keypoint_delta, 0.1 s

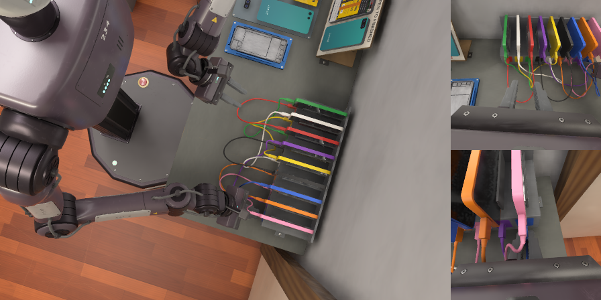R 75 1298 -48, 64 74 -20, -30 0 -95, 8. L 30 1153 262, 67 68 -29, -40 0 -92, 28. Base. Camera 1334, 0 99 10, 100 0 0

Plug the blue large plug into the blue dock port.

R516498495497500493501500508 L499500501 B499500500
